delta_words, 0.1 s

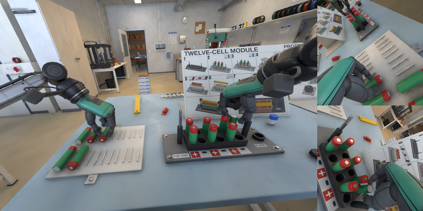R 216 191 292, 23 96 15, -56 0 83, 12, tips 16 28 124, 15 67 126, 7 43 70, -10 41 62, -21 39 56. L -200 247 312, -9 100 0, -99 -9 -5, 6, tips 15 -32 124, 15 -61 125, 7 -44 69, -10 -40 61, -21 -40 55. Base. Head 9 4. Camera 269, -2 43 90, 100 6 0

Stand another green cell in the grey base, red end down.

R up 1 open 1t500500500i499500500m500501503r500500502l500500502 L right 1 up 1 close 6t503472489i505525489m500500498r500500498l500500499 B500500500 E500501
